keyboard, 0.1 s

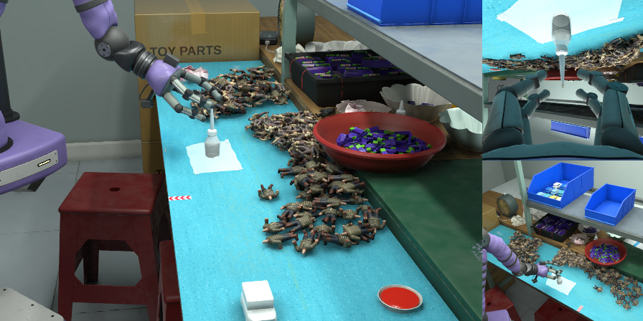R -70 437 1380, 84 50 -21, 24 0 97, 46, tips 18 -32 147, 18 30 147, -18 31 146, -18 -30 146. Camera 520, 0 38 93, 100 -1 0

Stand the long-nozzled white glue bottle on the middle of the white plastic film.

> a10 r20 w2 z9
